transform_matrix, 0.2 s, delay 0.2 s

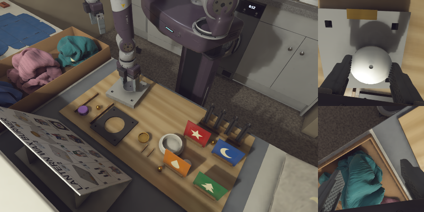R 313 -290 206, 0 0 -100, 0 100 0, 94. L 316 28 75, -1 1 -100, -34 94 2, 62. Base. Camera 595 617 720, -39 -50 -78, -83 56 6
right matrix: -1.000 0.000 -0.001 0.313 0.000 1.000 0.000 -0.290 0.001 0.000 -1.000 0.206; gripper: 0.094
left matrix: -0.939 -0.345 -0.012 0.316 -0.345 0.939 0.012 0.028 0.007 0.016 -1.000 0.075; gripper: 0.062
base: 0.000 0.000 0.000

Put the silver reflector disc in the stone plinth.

right matrix: -1.000 0.000 -0.001 0.313 0.000 1.000 -0.002 -0.289 0.001 -0.002 -1.000 0.206
left matrix: -0.938 -0.345 -0.010 0.319 -0.345 0.938 0.002 0.012 0.008 0.005 -1.000 0.069; gripper: 0.057
